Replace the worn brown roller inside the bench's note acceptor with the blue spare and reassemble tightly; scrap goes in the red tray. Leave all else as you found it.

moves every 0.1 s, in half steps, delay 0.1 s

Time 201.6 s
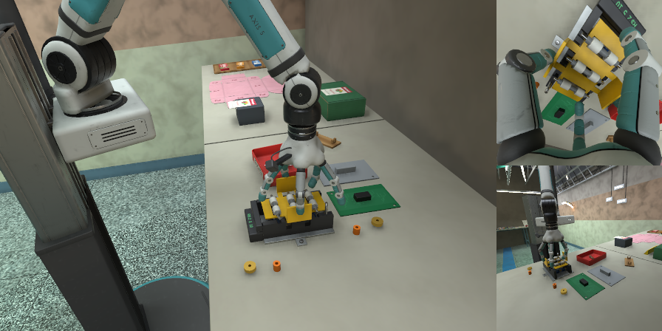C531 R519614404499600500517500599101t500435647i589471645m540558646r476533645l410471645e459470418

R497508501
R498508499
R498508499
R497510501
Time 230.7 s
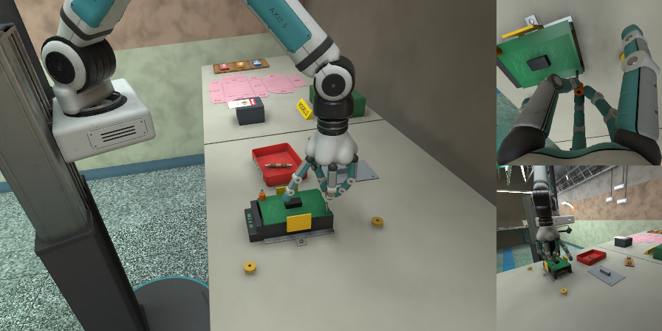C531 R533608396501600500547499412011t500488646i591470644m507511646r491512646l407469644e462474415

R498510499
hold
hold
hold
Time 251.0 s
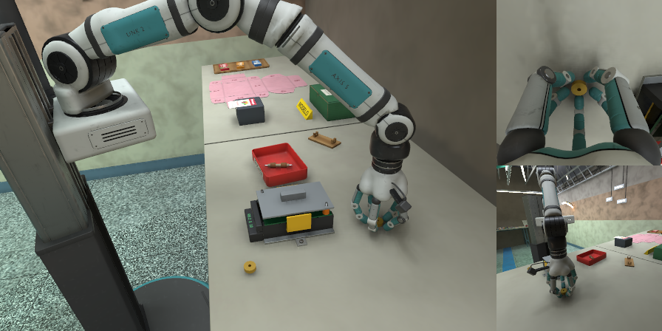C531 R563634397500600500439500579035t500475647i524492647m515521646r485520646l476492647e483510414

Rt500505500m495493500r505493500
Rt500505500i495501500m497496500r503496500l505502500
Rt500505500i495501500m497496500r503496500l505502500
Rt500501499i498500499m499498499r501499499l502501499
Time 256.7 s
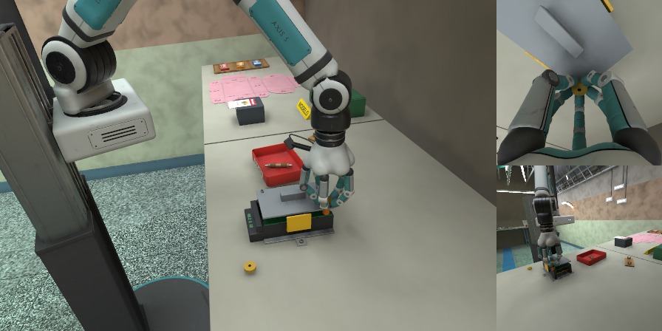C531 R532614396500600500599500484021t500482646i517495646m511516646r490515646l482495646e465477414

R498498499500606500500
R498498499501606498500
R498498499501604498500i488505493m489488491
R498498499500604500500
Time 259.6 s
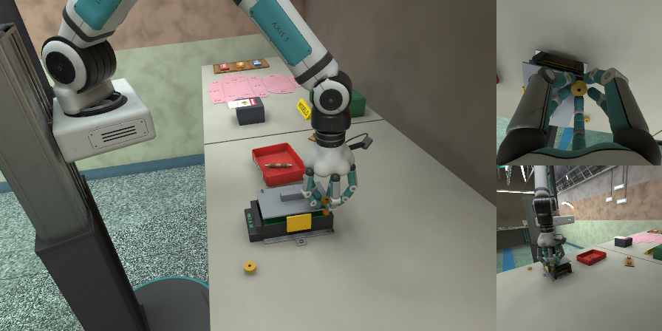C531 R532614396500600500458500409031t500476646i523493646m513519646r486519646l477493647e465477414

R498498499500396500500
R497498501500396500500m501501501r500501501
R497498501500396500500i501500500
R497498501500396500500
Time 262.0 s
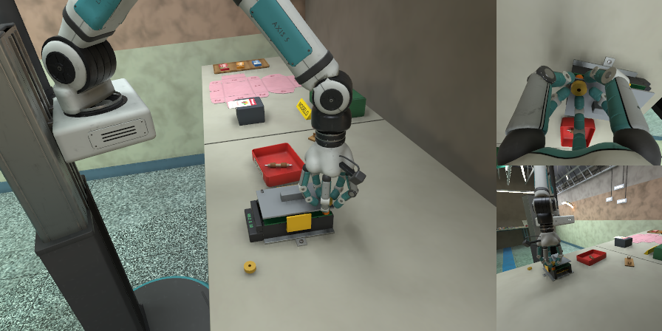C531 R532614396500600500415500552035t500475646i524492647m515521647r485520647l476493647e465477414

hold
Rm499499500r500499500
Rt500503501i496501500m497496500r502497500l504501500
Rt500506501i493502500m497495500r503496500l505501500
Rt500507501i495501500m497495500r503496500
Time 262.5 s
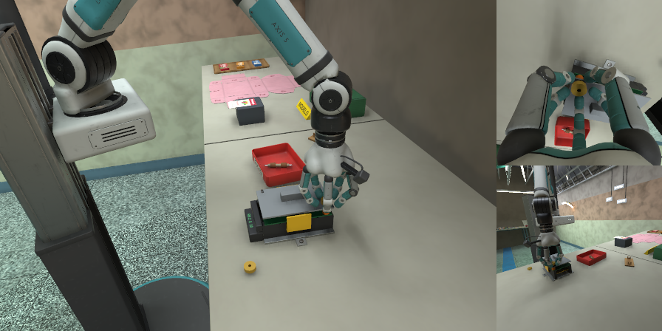C531 R532614395500600501413500549033t500475646i524492647m514520647r485520647l477493647e465477414

Rt500506500i495502500m496495500r503495500l505502500
Rt500505500i495502500r503495500l505502500
Rt500504497i495502497m497496497r503496497l505502497
R497498501t500508495i490503494m494491493r507491493l510503494
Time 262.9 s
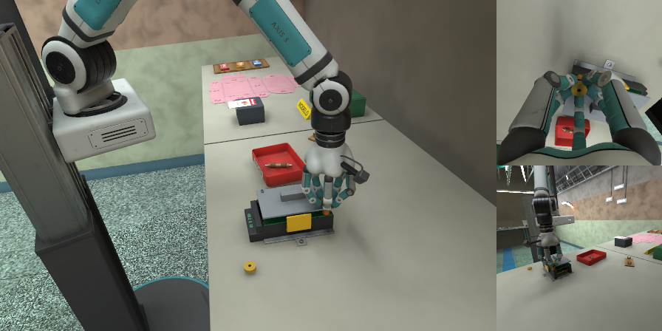C531 R532614395500600501413500549023t500481648i519494647m511516648r488516648l481494648e465477414

Rt500509494i488504492m492489492r508489492l512504492
R497496501500528500500t500508496i491503495m494492495r507492495l510503495
R497496501500570500500i491503495m494492495r507492495
R497496501500598500500m493492495l510502495
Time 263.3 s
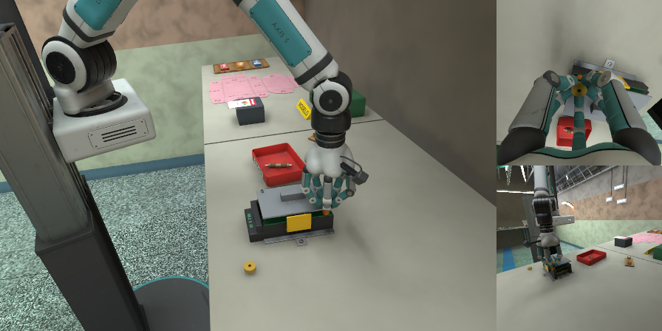C531 R532615395500600501417500556021t500482646i518494646m511514646r489516646l482495646e465477414

R497496501500604500500i490504494m492491494r507491494l511502494
R497496501500606500500t500509495i488505493m491490493r508489493l513502493
R497496501500606500500t500510494i486505492m490488492r509487492l514503492
R497496501500606500500
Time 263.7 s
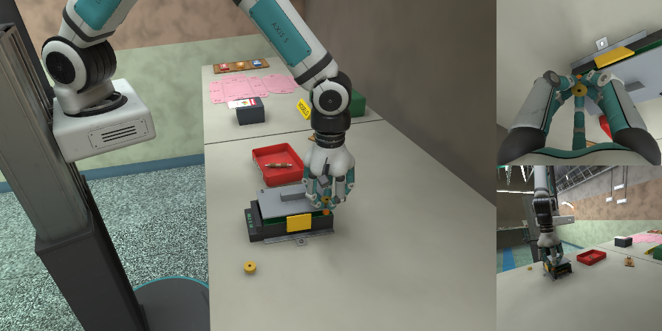C531 R532615395500600500488500599021t500482646i518494646m511514646r489516646l482495646e465477414

R497494501500606500500t500510495
R498494499500606500500m490489492
R498496499500606500500
R498494499500606500500
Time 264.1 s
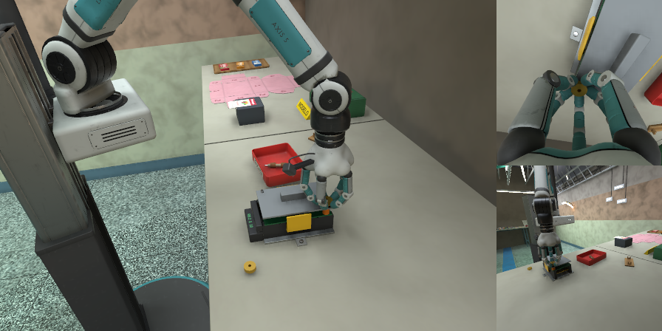C531 R532615396500600500554500584021t500483646i517494646m511514646r489515646l482495646e465477414

R498494499500606500500
R498496499500606500500i487506493l514502493
R498494499500604500500
R498494499501604498500
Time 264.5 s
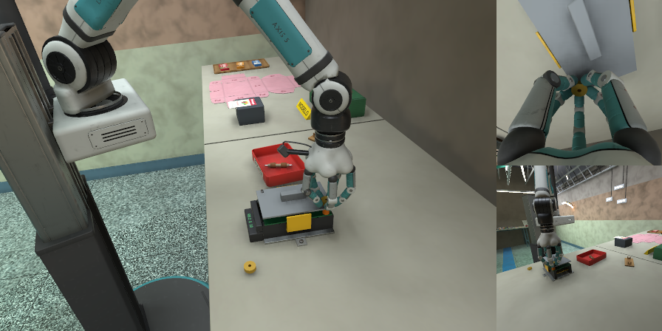C531 R532615396500600500598500520021t500482646i518494646m511514646r489515646l482495646e465477414

R498496499501606498500
R498494499500606500500
R498494499500606500500
R498496499500606500500
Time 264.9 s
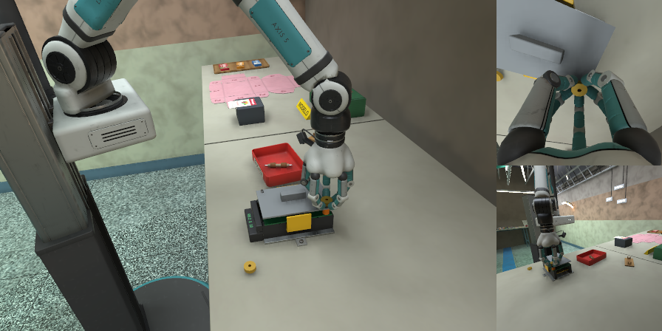C531 R532615396500600500583500445021t500482646i518494646m511514646r489515646l482494646e465477414

R498494499500606500500
R498494499500606500500
R498494499500606500500
R498494499500606500500
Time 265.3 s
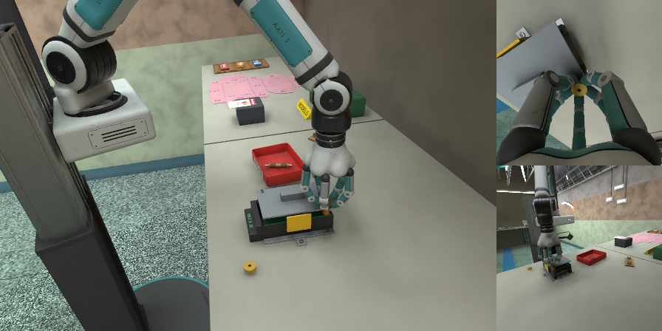C531 R532615396500600500509500400020t500482647i518494646m511514646r489515646l482494646e465477414

R498494499500606500500
R496494498500606500500
R496494500498606499500
R497494501498606499500
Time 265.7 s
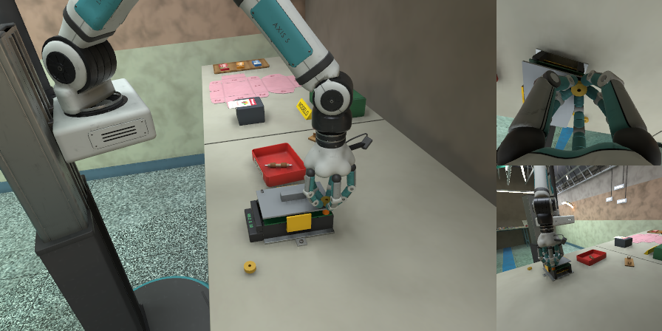C531 R532615396500600500443500418020t500482647i518494646m511514646r489515646l482494646e465477414

R497494501500606500500i486506492r509489492l515502492
R497494501500606500500
R497494501500592500500
R497494501500552500500
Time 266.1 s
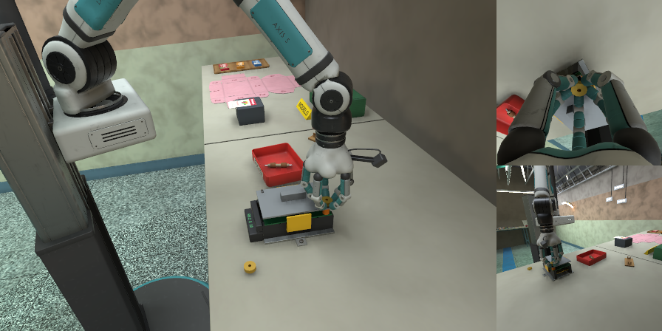C531 R532615395500600500401500483021t500482647i518494646m511514646r488515646l482494646e465477414

hold
Rt500508496i489504494m492492494r508492494l512501494
Rt500507496i491504495m493493495r507493495l510501495
hold
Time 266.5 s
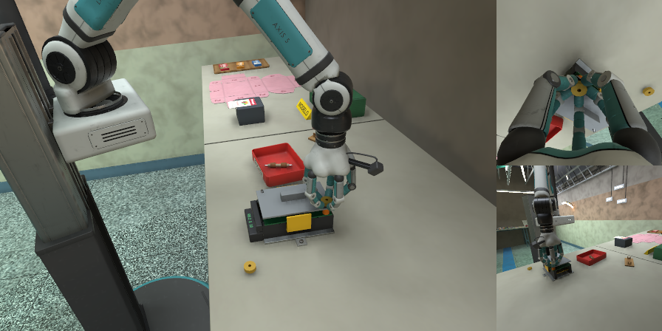C531 R532615396500600500400500506021t500482647i518494646m511515646r488515646l482494646e465477414

hold
R497492501
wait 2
Rt500505497i493503496m495495496r505495496l507501496
R497492501501496498500t500501499i498501499m499499499r501499499l502500499
R497492501501490498500t500499500i501500500m500501500r500501500l499500500
R497492501498478499500
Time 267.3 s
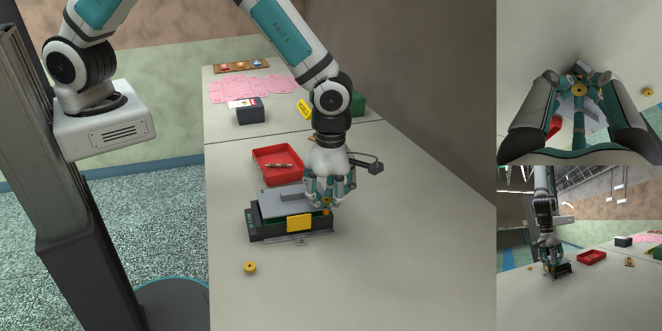C531 R532615396500600501400500504023t500481646i519494647m511516647r488516647l481493646e465477414

R497494501498446499500t500499500i501500500m501500500r500501500l499500500
R497498501500414500500t500499500i501499500m501500500r500501500
R496500500500400500500t500496500i504499500m503502500r498503500l496499500
R497500501500396500500t500494500i504498500m504504499l495498500
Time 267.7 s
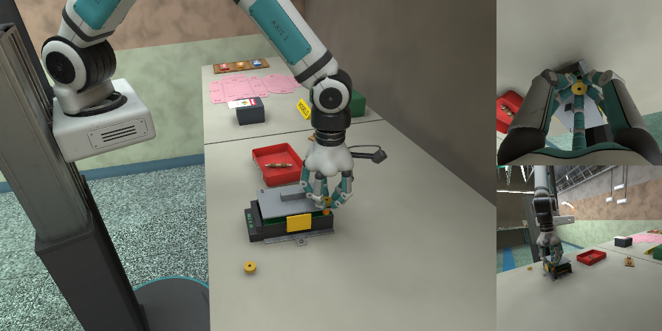C531 R532614396500600500409500458026t500479647i520494647m512517647r487517647l480493647e465477414

R497498501500396500500t500495500i504499500r498503500l495499500
R497498501500396500500t500498500m502503500l498500500
R497498501500396500500l499500500
R498498499500396500500
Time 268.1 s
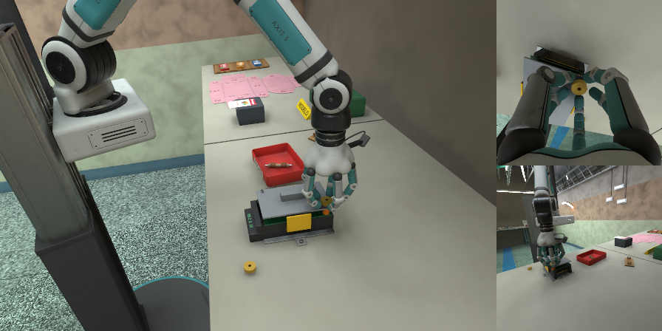C531 R532614396500600500466500406035t500474647i524492647m515521646r485520647l476492647e465477414

R498498499500396500500
R497498501500396500500
R497498501500396500500
R497498501500396500500
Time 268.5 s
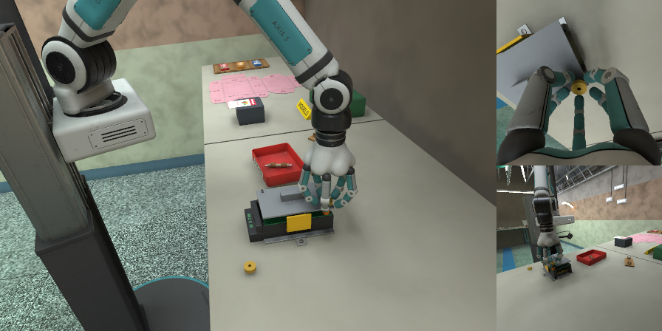C531 R532614396500600500542500409035t500475647i524492647m516521647r485521647l476492646e465477414

R498498499500396500500
R498498499501396498500
R497498501501396498500
R497498501498396499500
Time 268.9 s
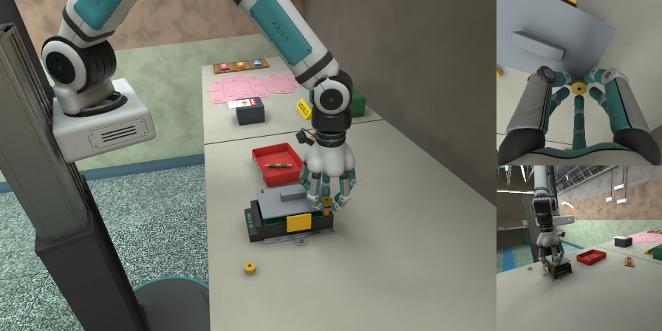C531 R532614395500600501594500465035t500475647i524492647m516521647r485521647l476492646e465477414

R497498501498396499500
R497498501500396500500
R497498501500396500500
R498498499500396500500
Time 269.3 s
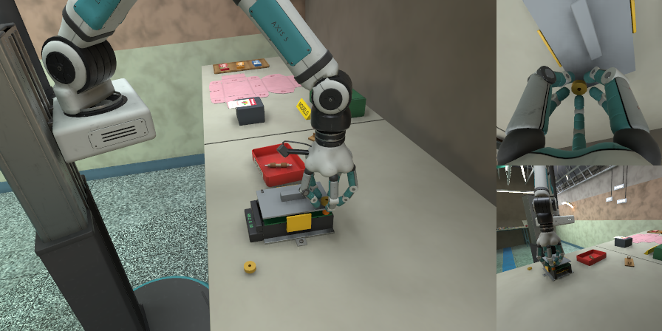C531 R532614396500600500591500542035t500475647i524492647m516521647r485521647l476492646e465477414

R498498499500396500500
R497498501498398499500
R497498501498398499500
R497498501500396500500
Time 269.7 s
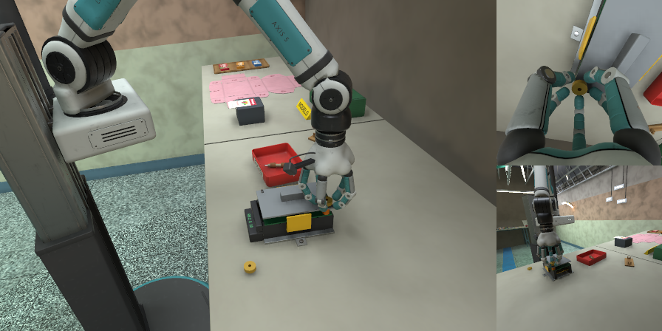C531 R532614396500600500536500593035t500475647i524492647m516521647r485521647l476492646e465477414

R497498501500396500500
R497498501500396500500
R497498501500396500500
R498498499500396500500
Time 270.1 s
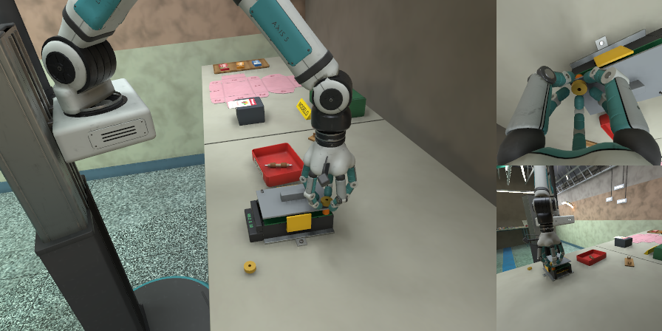C531 R532614396500600500459500591035t500475647i524492647m516521647r485521647l476492646e465477414

R498498499500396500500
R497498501501422498500
R497498501501466498500
hold
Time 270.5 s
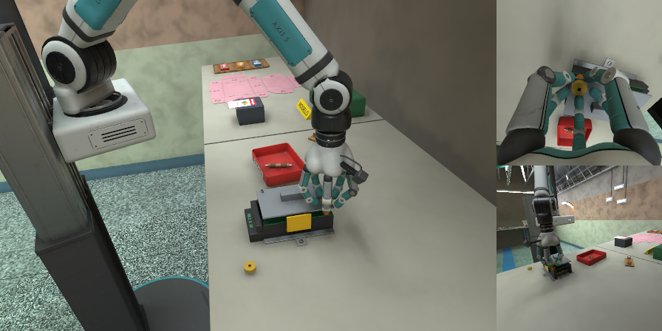C531 R532614396500600501413500549035t500475647i524492647m515521647r485521647l476492646e465477414

R498498499500500500500
hold
R497498501
hold
hold
R497500501
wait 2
